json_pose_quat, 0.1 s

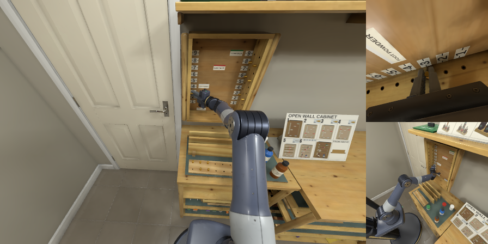R 773 303 1170, 57 82 0, 1 -1 -100, 10. Base. Camera 24 174 1563, 73 20 -65, 26 -97 0
{"arm": {"position": [0.773, 0.303, 1.170], "rotation": [0.673, -0.677, 0.208, -0.213], "gripper": 0.010}, "base": [0.000, 0.000, 0.000]}

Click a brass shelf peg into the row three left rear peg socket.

{"arm": {"position": [0.771, 0.313, 1.170], "rotation": [0.674, -0.678, 0.204, -0.210], "gripper": 0.000}}
